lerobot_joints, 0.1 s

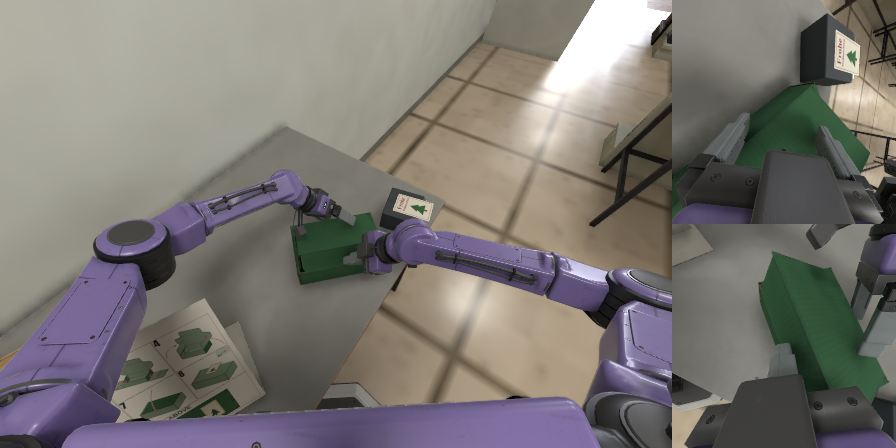R joints 56 52 96 113 -100 -47 -21, 459 -57 112, 24 59 -77, 96 -4 27, 0. L joints 75 14 78 55 -43 -49 4, 608 -33 95, 8 -64 -77, -52 -69 52, 94. Torso joints 823. Base. Head -3 54. Camera 120 -3 749, 58 -3 -81, -5 -100 0
{"right_j1.pos": 56.0, "right_j2.pos": 52.1, "right_j3.pos": 96.1, "right_j4.pos": 113.2, "right_j5.pos": -100.1, "right_j6.pos": -46.9, "right_j7.pos": -20.5, "right_grip.pos": 0, "left_j1.pos": 74.7, "left_j2.pos": 14.4, "left_j3.pos": 78.1, "left_j4.pos": 55.3, "left_j5.pos": -43.3, "left_j6.pos": -49.4, "left_j7.pos": 4.4, "left_grip.pos": 100, "t1.pos": 823.2, "forward.pos": 0.0, "left.pos": 0.0, "turn_left.pos": 0.0, "pan.pos": -2.8, "tilt.pos": 54.4}

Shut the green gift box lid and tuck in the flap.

{"right_j1.pos": 55.4, "right_j2.pos": 51.2, "right_j3.pos": 95.4, "right_j4.pos": 111.5, "right_j5.pos": -100.4, "right_j6.pos": -45.9, "right_j7.pos": -21.6, "right_grip.pos": 0, "left_j1.pos": 73.6, "left_j2.pos": 12.8, "left_j3.pos": 77.8, "left_j4.pos": 52.8, "left_j5.pos": -43.4, "left_j6.pos": -49.9, "left_j7.pos": 3.5, "left_grip.pos": 100, "t1.pos": 822.2, "forward.pos": -0.1, "left.pos": 0.0, "turn_left.pos": 0.0, "pan.pos": -2.7, "tilt.pos": 54.4}
